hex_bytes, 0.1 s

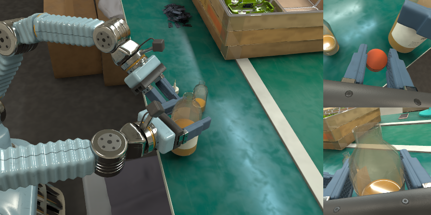R 96 558 564, 79 8 61, 61 0 -79, 71. L 49 607 643, 67 61 -43, -53 0 -85, 33. Camera 1435, 3 69 72, 100 -4 0

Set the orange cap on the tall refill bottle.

7F86FE77686C7F67F364C7667EC74E800800800B62
